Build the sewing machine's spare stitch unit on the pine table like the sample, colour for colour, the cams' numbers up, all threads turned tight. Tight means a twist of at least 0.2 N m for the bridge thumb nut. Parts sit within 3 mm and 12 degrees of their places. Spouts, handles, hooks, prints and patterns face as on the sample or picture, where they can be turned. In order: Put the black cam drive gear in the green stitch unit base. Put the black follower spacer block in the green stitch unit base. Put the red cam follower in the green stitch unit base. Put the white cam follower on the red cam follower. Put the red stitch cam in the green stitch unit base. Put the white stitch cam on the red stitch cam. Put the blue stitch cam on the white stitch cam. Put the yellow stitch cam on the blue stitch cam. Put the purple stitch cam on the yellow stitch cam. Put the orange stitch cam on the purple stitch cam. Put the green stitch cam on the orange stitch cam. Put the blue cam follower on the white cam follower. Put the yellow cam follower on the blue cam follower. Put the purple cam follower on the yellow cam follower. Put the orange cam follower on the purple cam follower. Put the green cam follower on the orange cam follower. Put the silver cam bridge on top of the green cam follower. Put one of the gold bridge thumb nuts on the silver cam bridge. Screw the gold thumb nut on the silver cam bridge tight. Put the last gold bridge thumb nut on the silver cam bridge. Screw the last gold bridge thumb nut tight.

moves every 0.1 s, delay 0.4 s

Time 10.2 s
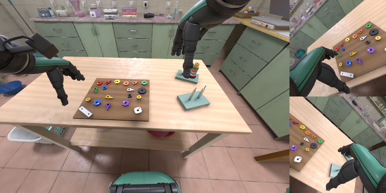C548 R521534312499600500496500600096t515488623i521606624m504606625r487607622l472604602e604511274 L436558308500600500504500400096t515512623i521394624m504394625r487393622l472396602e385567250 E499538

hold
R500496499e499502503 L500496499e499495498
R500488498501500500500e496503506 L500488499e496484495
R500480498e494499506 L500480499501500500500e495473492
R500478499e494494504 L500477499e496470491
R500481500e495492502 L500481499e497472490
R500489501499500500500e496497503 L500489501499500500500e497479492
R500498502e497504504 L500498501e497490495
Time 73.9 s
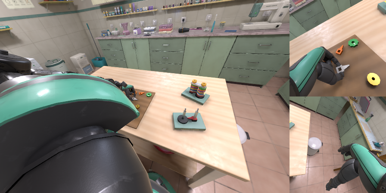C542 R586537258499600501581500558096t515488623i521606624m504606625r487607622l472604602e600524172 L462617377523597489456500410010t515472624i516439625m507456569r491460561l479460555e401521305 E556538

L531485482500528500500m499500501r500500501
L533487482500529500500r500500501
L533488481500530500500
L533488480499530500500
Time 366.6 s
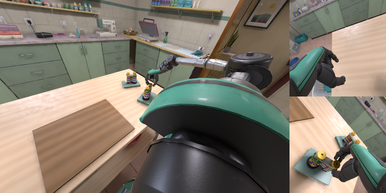C539 R518594401501600499406501534028t515526624i524570625m506568624r490540560l478541554e580524323 L354574219512597523588500453031t515485624i515421625m506456574r490460566l479461560e420541128 E439536

R500500500500454500500t500504500i500495500m500495500r500500503
R500501500500474499500i500495500
Ri500495500
Rt500501500i500499500
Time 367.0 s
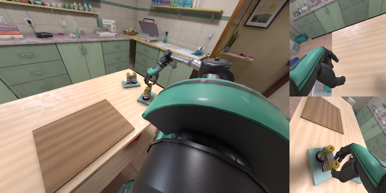C539 R518594401499600500411499455030t515525624i524570625m506569625r490540563l478539558e567534336 L354574219512597523588500453031t515485624i515421625m506456574r490460566l479461560e420541128 E439536

R502500499500500499500t501507498i499496498m500497498r500501498l500500499
Rt501509498i499495499m500495498r500500497l501500497
R501500500t501510498i499495499
R501500500500510500500t501511497i499494499m500495498r500500497l501501497
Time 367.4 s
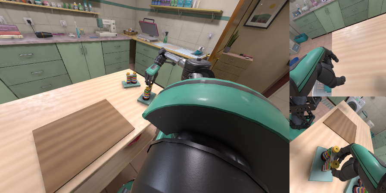C539 R518594401499600500431499428023t515528624i524566626m506565626r490540566l479539559e554539343 L354574219512597523588500453031t515485624i515421625m506456574r490460566l479461560e420541128 E439536

R501500500500532500500r500500497
R502500499500550500500t501513497i499492498m499492498l500500498
R502500499500557500500t501514496i499491497m499492497r500500497l500500498
R501500499500550501500t502516495i499490497m499491497l500500498
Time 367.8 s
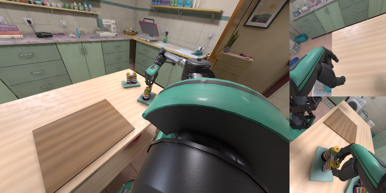C539 R518594401500600500430500429020t515529624i524565625m506564625r490540563l479539557e554538343 L354574219512597523588500453031t515485624i515421625m506456574r490460566l479461560e420541128 E439536

R500500499500535501500t502514496r500501497l500501498
R500500500500524500500t503513496i499492498m500492497l500501498e515493485
R500500500500519500500i499493498m500493497r499501498
R500500500501518500500t503512497i499494499m500494498r499501499l500501499
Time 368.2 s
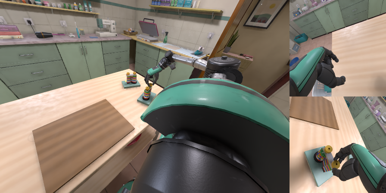C539 R518594401501600499400501490019t514530624i524565625m506564625r491540559l479540554e570532333 L354574219512597523588500453031t515485624i515421625m506456574r490460566l479461560e420541128 E439536

R500500499501518500500t503511497l500501499
R500500499500522500500r500502499
R501501500500531500500t502510497i499495498m500495498
R501501500500536500500t502508498
